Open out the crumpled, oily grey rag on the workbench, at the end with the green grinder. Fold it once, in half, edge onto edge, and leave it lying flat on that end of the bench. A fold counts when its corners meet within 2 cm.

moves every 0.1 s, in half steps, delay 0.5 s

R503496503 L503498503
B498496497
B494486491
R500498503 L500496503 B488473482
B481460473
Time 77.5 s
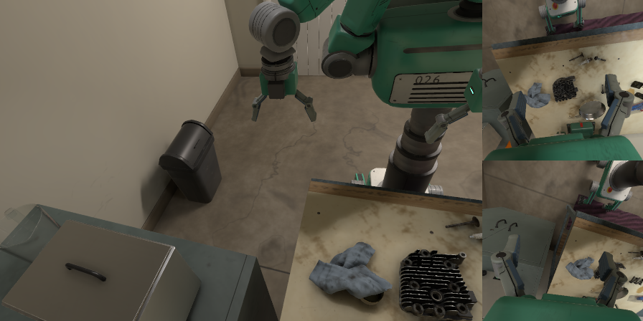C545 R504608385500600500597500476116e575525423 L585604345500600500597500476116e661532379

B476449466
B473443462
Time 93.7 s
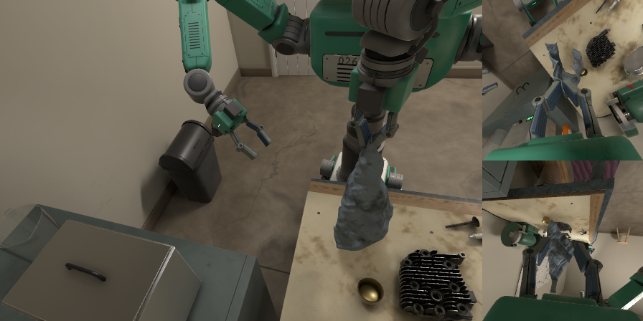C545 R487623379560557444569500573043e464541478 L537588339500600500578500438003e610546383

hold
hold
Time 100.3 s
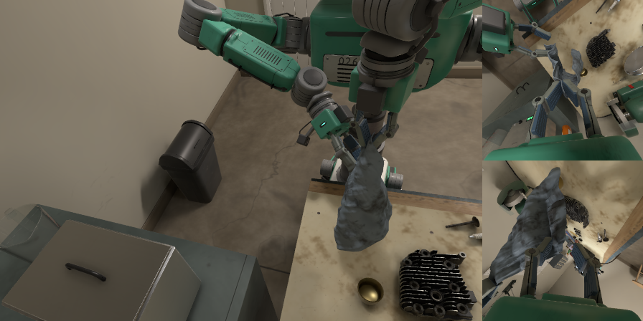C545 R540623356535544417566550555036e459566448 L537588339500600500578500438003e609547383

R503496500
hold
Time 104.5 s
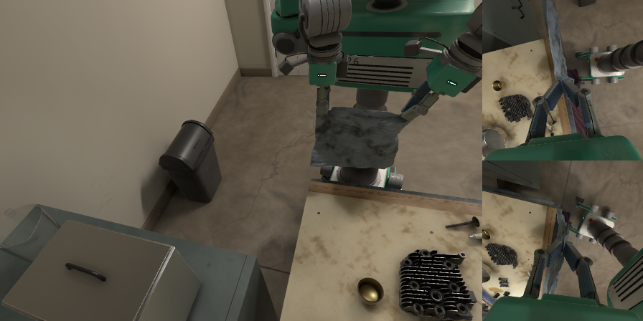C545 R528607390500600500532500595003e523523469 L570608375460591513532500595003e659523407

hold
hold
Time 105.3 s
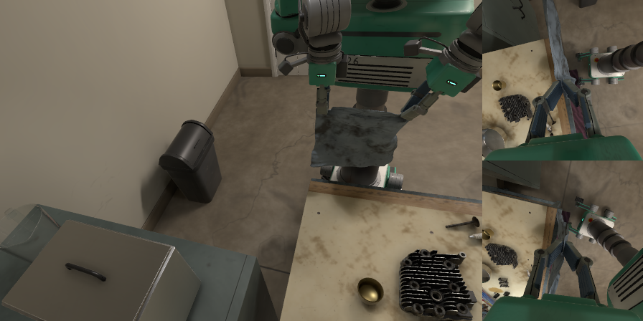C545 R528607390500600500532500595003e523523469 L570608375459590513532500595003e658523407

hold
hold
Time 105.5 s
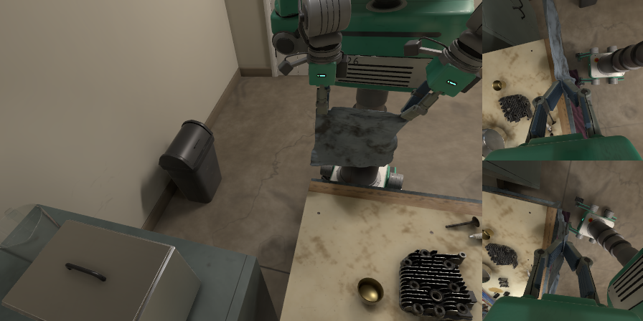C545 R528607390500600500532500595003e523523469 L570608375459590513532500595003e658523407

R498506504e492502494 L501506504
R497518506e482504490 L501518504
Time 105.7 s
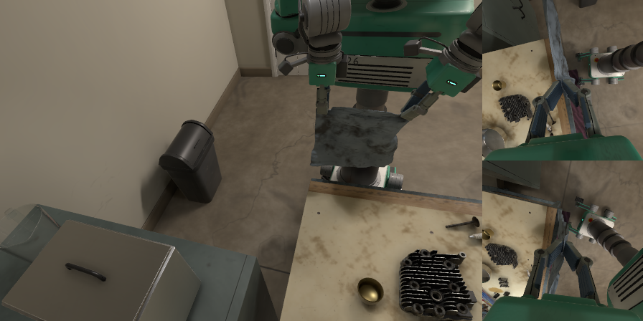C545 R528607390500600500532500595003e523523469 L570608375459590513532500595003e658523407

R497536506e474506484 L501536504
R498554507e482508478 L500552506
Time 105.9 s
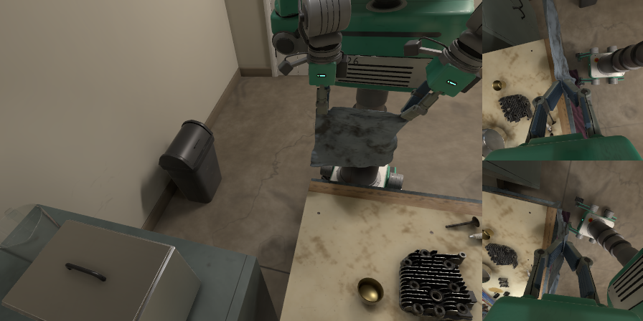C545 R528607390500600500532500595003e523523469 L570608375459590513532500595003e658523407

R497574508 L500574508
R498588510 L501588507
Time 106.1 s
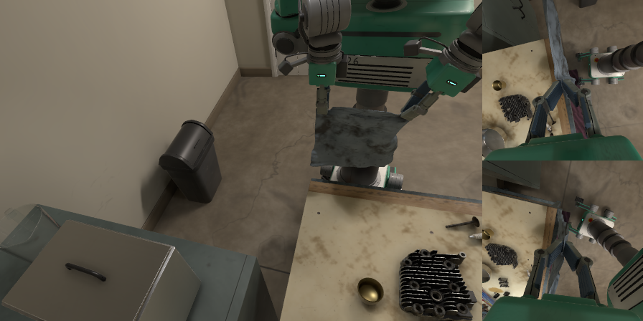C545 R528607390500600500532500595003e523523469 L570608375459590513532500595003e658523407

R496596504 L500596503
R493596496 L497596494
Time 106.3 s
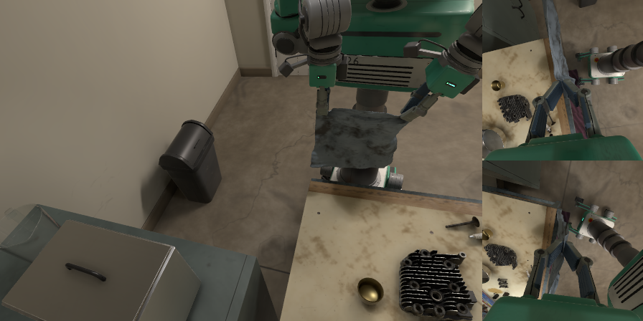C545 R528609390500600500532500595003e521523469 L570610376459590513532500595003e658523406

R489594483 L493594481
R487590471 L489590469
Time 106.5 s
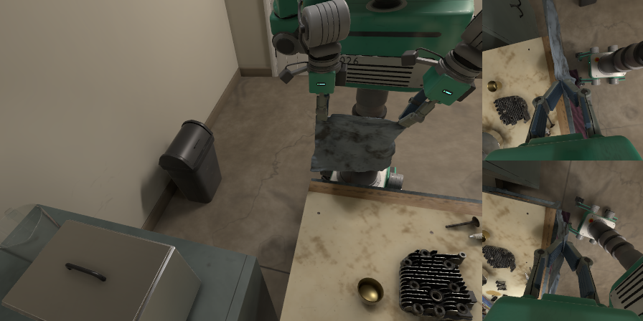C545 R528613390500600500532500595003e519524467 L570613376459590513532500595003e657523404

R483580456 L484580454
R477572441 L482570440e464558427
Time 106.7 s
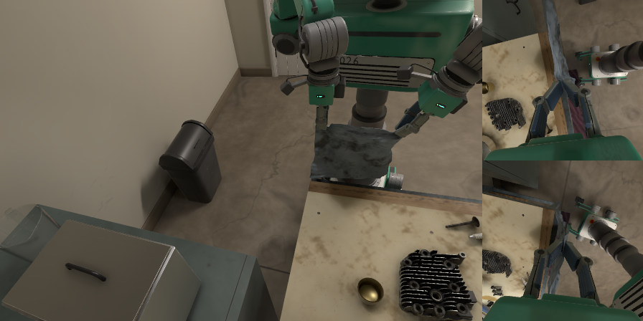C545 R528621391500600500532500595003e519525463 L570622377460590514532500595003e654525400

R473558429 L478558427e469560433
R472546422 L475548419e470558440
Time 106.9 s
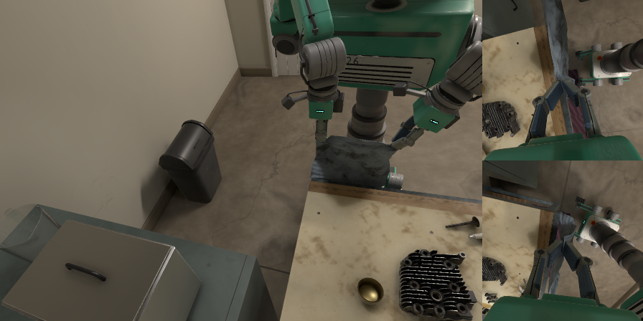C545 R527633390500600500532500595003e519528458 L570634376460590514532500595003e649528394

R470534416 L472534413e473554448
R468524411 L473524410e476552454
